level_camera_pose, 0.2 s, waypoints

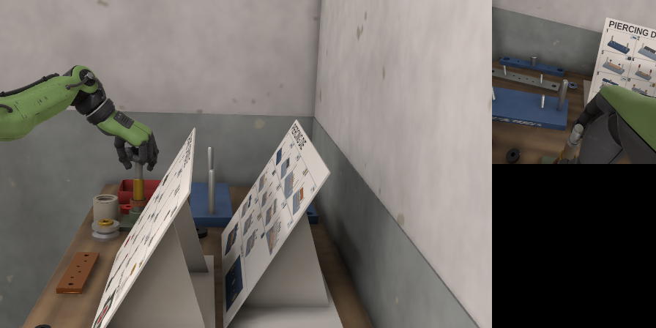R -223 375 1413, 7 94 33, 98 0 -20, 20, tips 15 22 124, 15 72 125, 6 44 74, -10 40 65. Base. Camera 518, 1 25 97, 100 -3 0
R444594603507594533598500480020t500500500i500500500m500500500r500500500 B500500500

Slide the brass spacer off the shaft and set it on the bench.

R444599603506594534599499485015t500505499i500492499m500500499r501500500
